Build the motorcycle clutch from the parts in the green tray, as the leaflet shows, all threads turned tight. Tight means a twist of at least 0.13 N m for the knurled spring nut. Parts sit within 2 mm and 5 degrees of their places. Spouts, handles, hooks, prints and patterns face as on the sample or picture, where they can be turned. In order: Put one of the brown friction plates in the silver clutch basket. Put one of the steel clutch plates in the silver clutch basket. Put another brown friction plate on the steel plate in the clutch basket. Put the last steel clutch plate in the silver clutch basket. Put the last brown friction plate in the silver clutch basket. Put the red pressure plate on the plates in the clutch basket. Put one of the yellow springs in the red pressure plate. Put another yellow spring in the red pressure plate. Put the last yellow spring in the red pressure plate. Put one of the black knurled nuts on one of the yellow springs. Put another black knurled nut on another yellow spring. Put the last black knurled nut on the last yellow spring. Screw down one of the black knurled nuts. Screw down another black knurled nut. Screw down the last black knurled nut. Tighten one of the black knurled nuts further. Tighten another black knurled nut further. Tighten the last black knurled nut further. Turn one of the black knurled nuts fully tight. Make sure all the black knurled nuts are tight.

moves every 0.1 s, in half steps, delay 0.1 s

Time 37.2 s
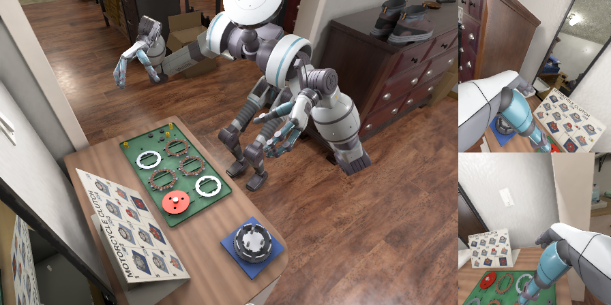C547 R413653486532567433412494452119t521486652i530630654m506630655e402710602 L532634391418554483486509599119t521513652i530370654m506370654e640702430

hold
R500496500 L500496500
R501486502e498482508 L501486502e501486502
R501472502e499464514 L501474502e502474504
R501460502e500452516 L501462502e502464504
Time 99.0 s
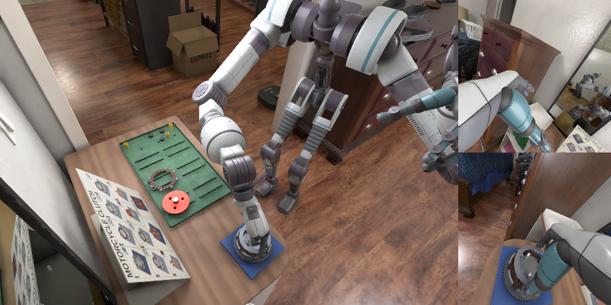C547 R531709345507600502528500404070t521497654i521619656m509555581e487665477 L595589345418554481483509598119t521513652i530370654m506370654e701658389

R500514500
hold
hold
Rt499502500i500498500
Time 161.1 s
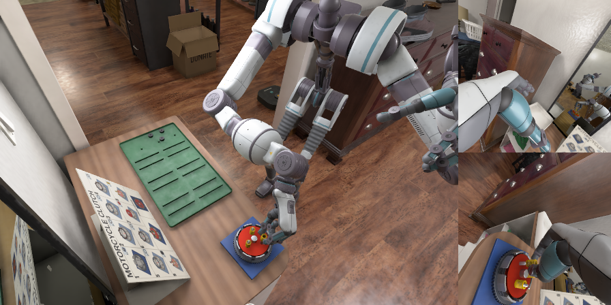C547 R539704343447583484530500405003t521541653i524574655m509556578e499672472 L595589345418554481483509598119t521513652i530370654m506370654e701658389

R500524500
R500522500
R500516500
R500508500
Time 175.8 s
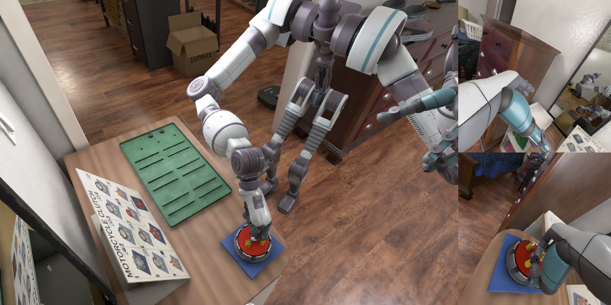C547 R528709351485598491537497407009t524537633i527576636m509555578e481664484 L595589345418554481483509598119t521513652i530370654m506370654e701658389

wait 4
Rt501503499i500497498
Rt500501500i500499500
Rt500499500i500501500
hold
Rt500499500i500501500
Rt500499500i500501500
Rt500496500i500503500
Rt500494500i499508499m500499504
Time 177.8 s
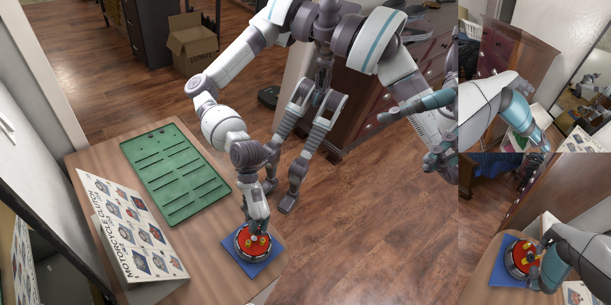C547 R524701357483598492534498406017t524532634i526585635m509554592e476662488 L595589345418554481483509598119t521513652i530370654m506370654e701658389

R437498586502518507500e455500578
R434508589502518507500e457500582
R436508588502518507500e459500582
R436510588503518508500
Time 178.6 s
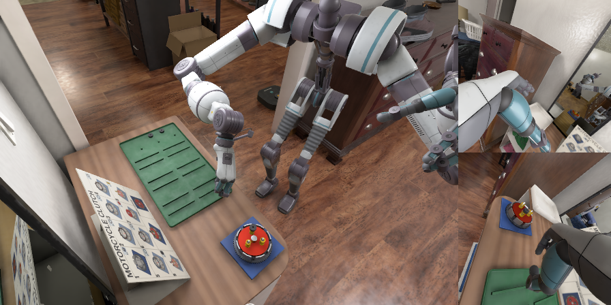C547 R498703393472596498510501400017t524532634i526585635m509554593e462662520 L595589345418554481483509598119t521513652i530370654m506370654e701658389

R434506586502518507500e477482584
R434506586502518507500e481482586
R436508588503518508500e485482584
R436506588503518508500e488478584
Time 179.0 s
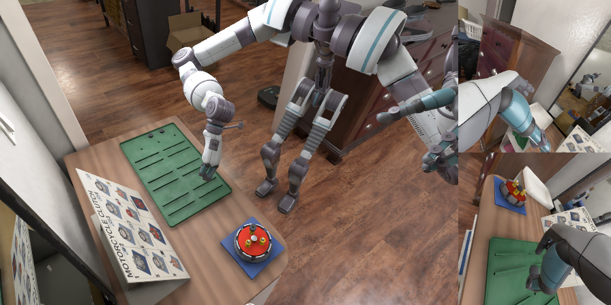C547 R483704412467594503496502400017t524532634i526585635m509554593e457660539 L595589345418554481483509598119t521513652i530370654m506370654e701658389

R436508588503520508500e491478584
R434508586502520507500e494476584
R434506586502518507500e495472582
R434506586503518508500e496468581
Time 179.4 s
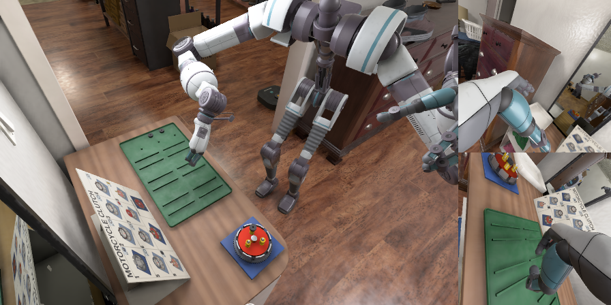C547 R469705431463592509482502402017t524532634i526585635m509554593e455655558 L595589345418554481483509598119t521513652i530370654m506370654e701658389

R434506586502518510500e500466579
R436506588502518510500e502462578
R436506588502520507500
R434506586502520507500
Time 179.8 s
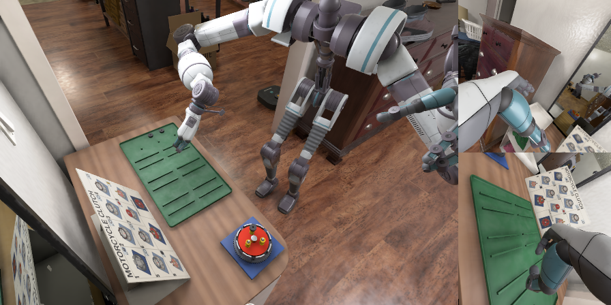C547 R455706450459590515469501405017t525532634i526585635m509554593e455647575 L595589345418554481483509598119t521513652i530370654m506370654e700658389

R434508586502518507500
R434508586503518508500
R434506586503518508500
R434506586500518508500e511448556
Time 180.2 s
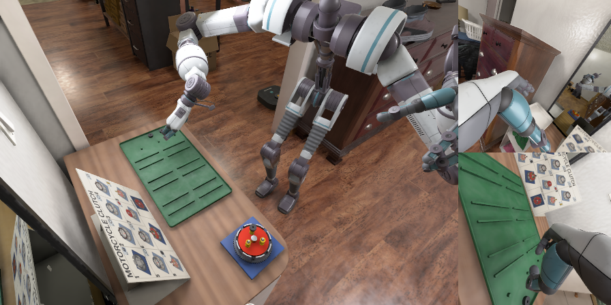C547 R441708469457587522456501410017t525532634i526585635m509554593e457638591 L595589345418554481483509598119t521513652i530370654m506370654e701658389

R434512586500520508500e511448553
R440528580502518507500
R449546570502516507500
R465550547500512506500
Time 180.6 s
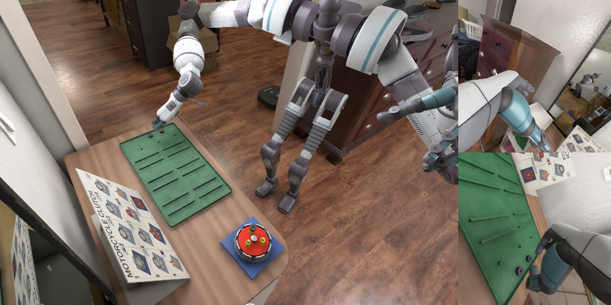C547 R427712487455585528444498417017t525532634i526585635m509554593e459628602 L595589345418554481483509598119t521513652i530370654m506370654e701658389

R481544523502508504500
R493526507
hold
hold
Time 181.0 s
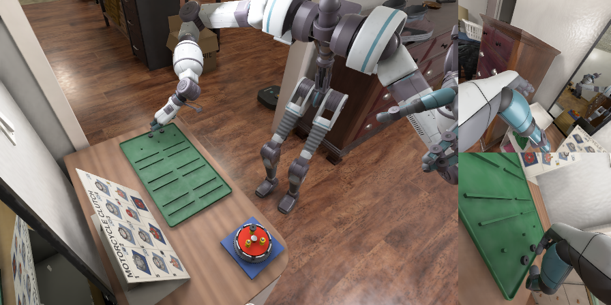C547 R423719492455584531440497420017t525532634i526585635m509554593e460630604 L595589345418554481483509598119t521513652i530370654m506370654e701658389

hold
hold
hold
R500510497
R500522497
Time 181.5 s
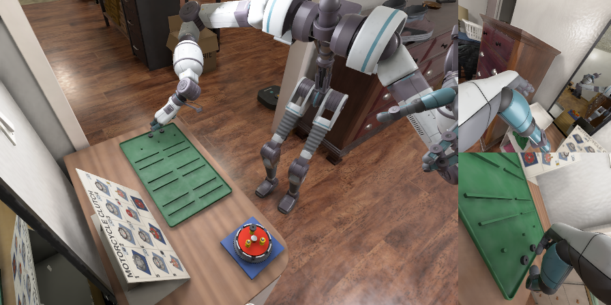C547 R423719492455584531440497420017t525532634i526585635m509554593e460630604 L595589345418554481483509598119t521513652i530370654m506370654e701658389

R501530499
R500530500
R500524500
R500516500
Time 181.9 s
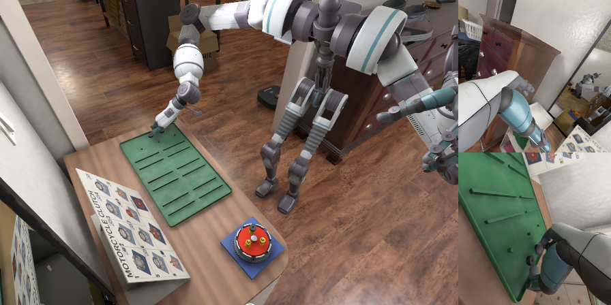C547 R423725491455584531440498420017t525532634i526585635m509554593e460633602 L595589345418554481483509598119t521513652i530370654m506370654e701658389

R500508500
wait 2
Rt500501500i500498500
Rt500505500i501495500
hold
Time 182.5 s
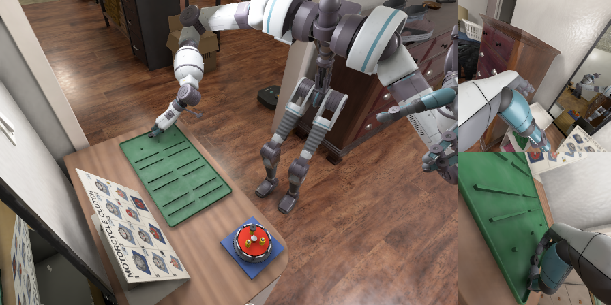C547 R423727491455584531440497420017t525532634i526584635m509554593e461634602 L595589345418554481483509598119t521513652i530370654m506370654e701658389

Ri501495500
Ri500495500
Ri500495500
Rt500498499i500499499m500500499
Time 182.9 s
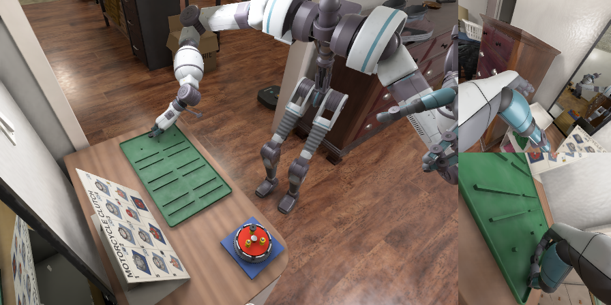C547 R423727491455584531440497420010t525536634i526579635m509554593e461634602 L595589345418554481483509598119t521513652i530370654m506370654e701658389

Rt500501498i500498498m500500496
Rt500502498
Rt500505498i500497499m500500496
Rt500504499m500500496
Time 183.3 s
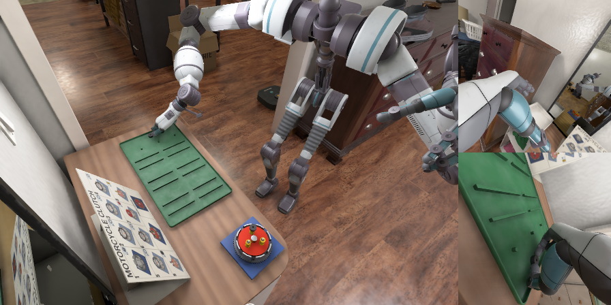C547 R423727491455584531440497420010t524536633i526577634m509555590e461634602 L595589345418554481483509598119t521513652i530370654m506370654e701658389

Rm500500496
Ri501496499m500500496
R500498500m500500496
R500490500m500500496
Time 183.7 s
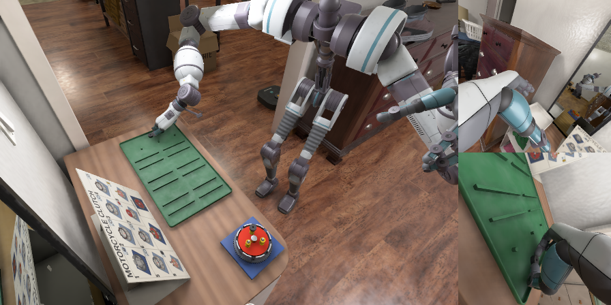C547 R423727491455584531440497420009t524537633i526577635m509555585e461634602 L595589345418554481483509598119t521513652i530370654m506370654e701658389

R503476497500498500500
R509452490500492500500m500500497
R520434478500484500500
R539440455500476500500m500501498
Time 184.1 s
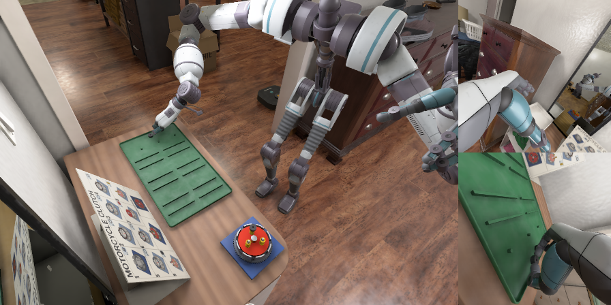C547 R424721490454584530442497418009t524537633i527577635m509555581e460631603 L595589345418554481483509598119t521513652i530370654m506370654e701658389

R554458433500470500500e489502482
R563478420500468500500
R564486415499468499500
R566492417500466497500
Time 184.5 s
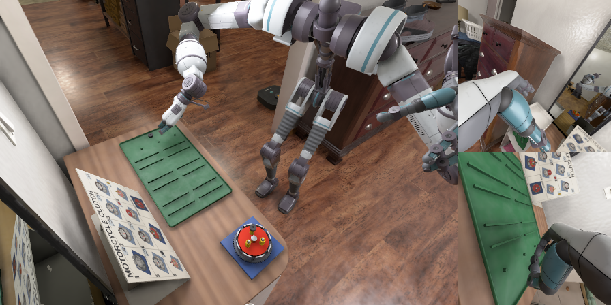C547 R434712477448583520460497408009t524537633i527577635m509556579e459631600 L595589345418554481483509598119t521513652i530370654m506370654e701658389

R565492418500466500500
R566492417500466500500e491534451
R566492417499468499500e489528447
R565492418499468499500
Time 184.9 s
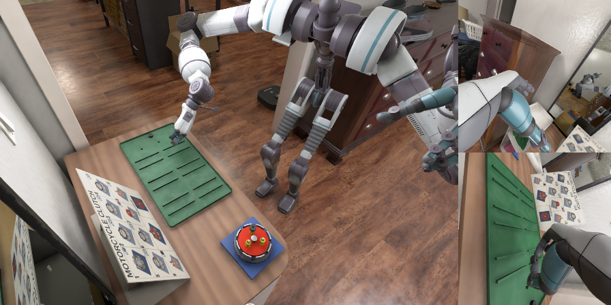C547 R448710459445583507484498401009t524537633i527577635m509556579e457640590 L595589345418554481483509598119t521513652i530370654m506370654e701658389

R565492418499466499500
R565490418499466499500
R566492417500468500500
R566492417500468500500e490520428
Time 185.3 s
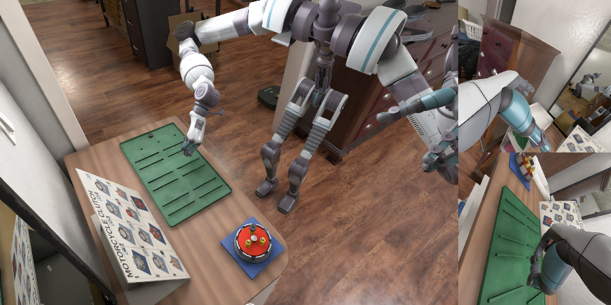C547 R462708440446584494508498400009t524537633i527577635m509556579e455646578 L595589345418554481483509598119t521513652i530370654m506370654e701658389

R563492417499466499500
R562490418499466499500
R565492418500466497500
R563492417500466497500
